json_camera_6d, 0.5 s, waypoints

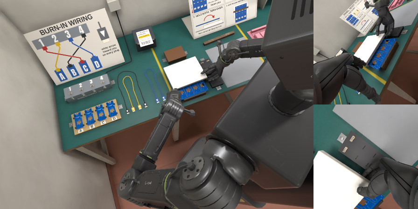R 252 -160 1033, -82 40 41, 53 25 81, 25, tips 13 20 104, 17 58 106, 4 56 105, -10 59 102, -23 60 92. L 97 -11 929, 10 33 94, -8 94 -32, 79, tips 13 6 104, 18 -85 106, 3 -85 105, -10 -86 102, -23 -82 89. Base. Camera 1738, -9 -41 -91
{"right": {"position": [0.252, -0.160, 1.033], "rotation": [-0.225, -0.880, 0.418, 0.530, 0.249, 0.810], "gripper": 0.025, "thumb": [0.013, 0.020, 0.104], "index": [0.017, 0.058, 0.106], "middle": [0.004, 0.056, 0.105], "ring": [-0.010, 0.059, 0.102], "little": [-0.023, 0.060, 0.092]}, "left": {"position": [0.097, -0.011, 0.929], "rotation": [0.992, 0.040, -0.119, -0.077, 0.944, -0.321], "gripper": 0.079, "thumb": [0.013, 0.006, 0.104], "index": [0.018, -0.085, 0.106], "middle": [0.003, -0.085, 0.105], "ring": [-0.010, -0.086, 0.102], "little": [-0.023, -0.082, 0.089]}, "base": [0.000, 0.000, 0.000]}

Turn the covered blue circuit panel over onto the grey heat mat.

{"right": {"position": [0.274, -0.174, 1.024], "rotation": [-0.225, -0.880, 0.418, 0.530, 0.249, 0.811], "gripper": 0.026, "thumb": [0.012, 0.020, 0.105], "index": [0.017, 0.058, 0.106], "middle": [0.003, 0.060, 0.105], "ring": [-0.010, 0.059, 0.102], "little": [-0.023, 0.061, 0.092]}, "left": {"position": [0.097, -0.011, 0.929], "rotation": [0.992, 0.041, -0.118, -0.077, 0.944, -0.321], "gripper": 0.079, "thumb": [0.013, 0.006, 0.105], "index": [0.018, -0.085, 0.106], "middle": [0.003, -0.086, 0.105], "ring": [-0.011, -0.086, 0.102], "little": [-0.024, -0.085, 0.087]}, "base": [0.000, 0.000, 0.000]}
